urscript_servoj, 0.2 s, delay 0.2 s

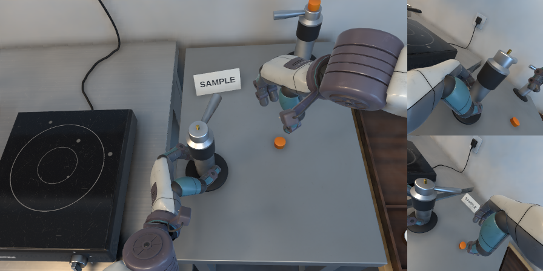R joints 143 11 -94 77 80 -65 46, 864 190 149, 0 0 -100, 91 42 0, 56, tips 21 19 153, 30 96 154, 6 96 154. L joints -14 106 36 118 17 -29 157, 804 349 54, 56 -65 -50, -76 -65 -1, 36, tips 22 -29 153, 30 -85 154, 6 -86 155. Torso joints 282. Camera 488 292 703, 51 7 -86, -1 -100 -9
servoj([2.4884, 0.1895, -1.6453, 1.3464, 1.3987, -1.1397, 0.8103]) # right
rq_move(134) # right
set_thumb([0.021, 0.019, 0.153]) # right
set_index([0.030, 0.096, 0.154]) # right
set_middle([0.006, 0.096, 0.154]) # right
servoj([-0.2521, 1.8561, 0.6314, 2.0634, 0.2952, -0.5107, 2.7330]) # left
rq_move(177) # left
set_thumb([0.022, -0.029, 0.153]) # left
set_index([0.030, -0.085, 0.154]) # left
set_middle([0.006, -0.086, 0.155]) # left
set_torso([0.282])

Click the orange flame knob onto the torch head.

servoj([2.4041, 0.2291, -1.7077, 1.4077, 1.3040, -1.0592, 0.8718]) # right
rq_move(133) # right
servoj([-0.2470, 1.8545, 0.6293, 2.0646, 0.3022, -0.5097, 2.7298]) # left
rq_move(209) # left
set_thumb([0.026, -0.058, 0.145]) # left
set_index([0.030, -0.066, 0.149]) # left
set_middle([0.006, -0.075, 0.151]) # left
